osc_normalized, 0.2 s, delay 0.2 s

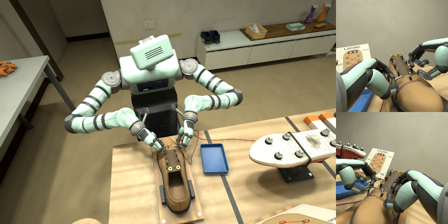R 667 -21 95, 31 64 -70, 89 7 46, 6, tips 15 26 90, 15 53 91, 6 37 62. L 670 34 85, 42 -62 -67, -88 -11 -46, 0, tips 15 -31 90, 16 -43 92, 6 -37 56. Base. Camera 1032 -52 705, -67 10 -74, 21 98 -6

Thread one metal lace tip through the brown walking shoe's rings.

[0.000, 0.000, 0.000, 0.000, 0.000, 0.000, 0.85, 0.000, 0.000, 0.000, 0.000, 0.000, 0.000, 0.000, 0.000, 0.000, 0.000, 0.000, 0.000, 0.000, 0.000, 0.000, 0.99, 0.000, 0.000, 0.000, 0.000, 0.000, 0.000, 0.000, 0.000, 0.007, 0.000, 0.000, 0.000]
